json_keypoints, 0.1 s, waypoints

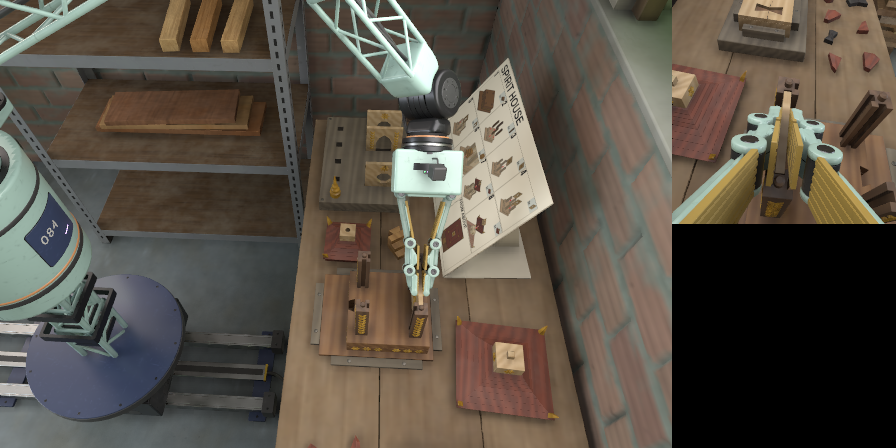R 925 -128 149, 0 -76 -65, -100 0 0, 7. Camera 812 -578 941, -5 59 -81, 100 6 -2
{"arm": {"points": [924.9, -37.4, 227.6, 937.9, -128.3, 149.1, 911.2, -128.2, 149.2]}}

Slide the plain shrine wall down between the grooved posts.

{"arm": {"points": [923.9, -37.6, 227.7, 947.5, -128.1, 149.0, 901.5, -128.5, 149.2]}}
